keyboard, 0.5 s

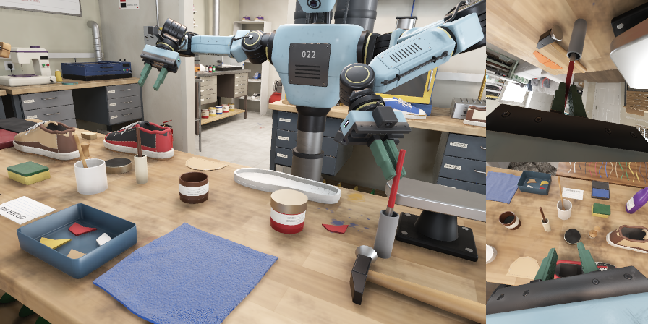R -285 114 1017, -28 74 -61, -96 -20 20, 40. L 272 196 530, 15 62 -77, 98 3 22, 9. Camera 359, 1 33 94, 100 -3 0

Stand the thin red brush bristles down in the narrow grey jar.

L> f43 s1 x8
